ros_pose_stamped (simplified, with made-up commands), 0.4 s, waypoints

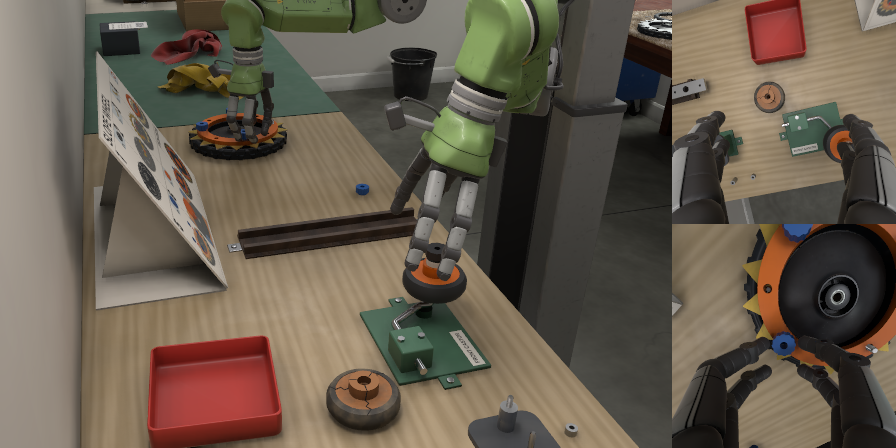R 457 -223 877, 0 0 -100, -61 -79 0, 31, tips 18 -23 147, 18 24 146, -18 23 147, -18 -23 146. L 399 528 1030, 32 -1 -95, -26 -96 -8, 126, tips 18 74 147, 18 -74 147, -18 -74 147, -18 74 147. Base. Camera 706 1192 1438, -26 -84 -48, -96 29 1
right_pose: {position: {x: 0.4574, y: -0.2227, z: 0.8768}, orientation: {x: 0.947, y: -0.322, z: 0.001, w: 0.002}}
right_gripper: {position: 0.0309}
right_thumb: {thumb_x: 0.0184, thumb_y: -0.0232, thumb_z: 0.1468}
right_index: {index_x: 0.0184, index_y: 0.0237, index_z: 0.1465}
right_middle: {middle_x: -0.0184, middle_y: 0.0233, middle_z: 0.1468}
right_ring: {ring_x: -0.0184, ring_y: -0.0231, ring_z: 0.1464}
left_pose: {position: {x: 0.3987, y: 0.5276, z: 1.0300}, orientation: {x: -0.977, y: 0.134, z: -0.162, w: 0.018}}
left_gripper: {position: 0.1261}
left_thumb: {thumb_x: 0.0184, thumb_y: 0.0740, thumb_z: 0.1466}
left_index: {index_x: 0.0184, index_y: -0.0741, index_z: 0.1465}
left_middle: {middle_x: -0.0184, middle_y: -0.0741, middle_z: 0.1465}
left_ring: {ring_x: -0.0184, ring_y: 0.0741, ring_z: 0.1465}
base: {forward: 0.0000, left: 0.0000, turn_left: 0.000}

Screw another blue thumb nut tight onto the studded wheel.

right_pose: {position: {x: 0.4539, y: -0.2347, z: 0.8771}, orientation: {x: 0.999, y: 0.044, z: 0.001, w: 0.002}}
right_gripper: {position: 0.0205}
right_thumb: {thumb_x: 0.0183, thumb_y: -0.0182, thumb_z: 0.1468}
right_index: {index_x: 0.0184, index_y: 0.0187, index_z: 0.1465}
right_middle: {middle_x: -0.0184, middle_y: 0.0183, middle_z: 0.1468}
right_ring: {ring_x: -0.0184, ring_y: -0.0181, ring_z: 0.1464}
left_pose: {position: {x: 0.3990, y: 0.5278, z: 1.0298}, orientation: {x: -0.977, y: 0.134, z: -0.162, w: 0.018}}
base: {forward: -0.0001, left: -0.0001, turn_left: 0.000}
